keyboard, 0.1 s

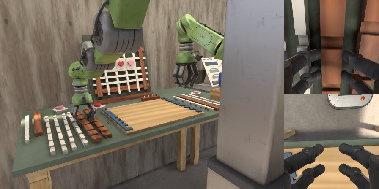R 194 161 835, 0 100 0, -87 0 -49, 23, tips 18 -20 146, 18 19 147, -18 19 147, -18 -19 147. L -303 344 880, 0 100 0, 87 0 50, 26, tips 18 21 146, 18 -21 146, -18 -21 146, -18 21 146. Base. Camera 1210, -1 24 97, 100 3 0

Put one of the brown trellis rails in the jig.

R> a10 w16 e1 L> d4 r12 w1 q1 x15
